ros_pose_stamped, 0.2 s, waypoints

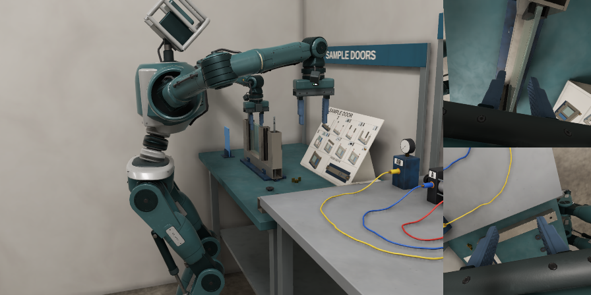R 460 -401 332, 0 0 -100, -100 0 0, 59. L 400 308 188, 0 0 -100, 98 17 0, 35. Base. Camera 101 -1625 546, 7 97 -22, 100 -8 -4
right_pose: {position: {x: 0.4596, y: -0.4006, z: 0.3318}, orientation: {x: 0.706, y: -0.709, z: -0.001, w: 0.001}}
right_gripper: {position: 0.0588}
left_pose: {position: {x: 0.3996, y: 0.3082, z: 0.1882}, orientation: {x: 0.643, y: 0.766, z: -0.002, w: 0.002}}
left_gripper: {position: 0.0348}
base: {forward: 0.0000, left: 0.0000, turn_left: 0.000}

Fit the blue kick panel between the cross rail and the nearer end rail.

right_pose: {position: {x: 0.4587, y: -0.4001, z: 0.3317}, orientation: {x: 0.706, y: -0.709, z: -0.001, w: 0.001}}
left_pose: {position: {x: 0.3989, y: 0.3089, z: 0.2183}, orientation: {x: 0.646, y: 0.763, z: 0.000, w: 0.000}}
base: {forward: -0.0002, left: -0.0003, turn_left: 0.000}
